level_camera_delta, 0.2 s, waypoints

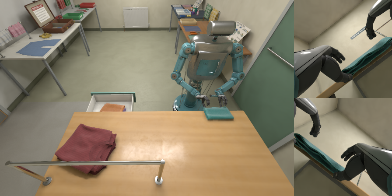R 566 978 842, 17 35 -92, 7 -94 -34, 55, tips 15 12 124, 21 82 126, 4 82 125. L 721 978 842, -16 34 -92, 6 94 34, 53, tips 15 -13 124, 22 -81 125, 4 -81 126. Base. Camera 1793, 0 72 70, 100 1 0

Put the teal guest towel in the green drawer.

R500504498500500500525t500487500i500513500m500513500 L499504498501500500527t500514500i500486500m500486500 B500500500
